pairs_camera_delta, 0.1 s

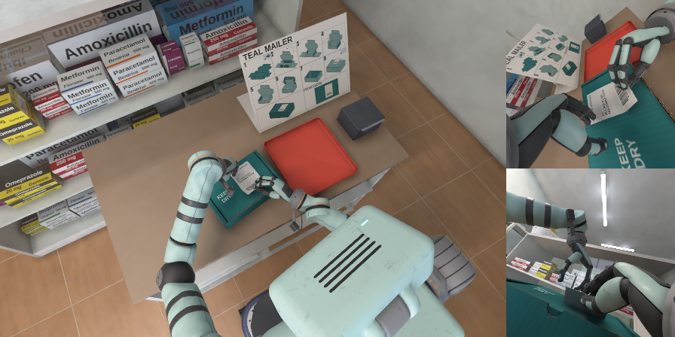R 12 59 972, -86 0 50, -30 -79 -53, 0, tips 13 35 103, 17 43 105, 3 43 104. L -77 32 970, -8 55 83, -47 71 -51, 35, tips 13 -15 105, 17 -63 106, 3 -63 105. Base. Camera 1719, 0 -42 -91

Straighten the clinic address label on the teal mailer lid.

R: position x=+0 y=+0 z=+0 thumb thumb_x=+2 thumb_y=+9 thumb_z=-4 index index_x=-1 index_y=-8 index_z=-4 middle middle_x=+1 middle_y=-4 middle_z=-2 | L: position x=+13 y=-2 z=+17 rotation rx=+0.1 ry=+0.0 rz=+0.0 grip=+1 thumb thumb_x=+0 thumb_y=+0 thumb_z=+0 index index_x=+0 index_y=+0 index_z=+0 middle middle_x=+0 middle_y=+1 middle_z=+0 | base forward=+0 left=+0 turn_left=+0.0
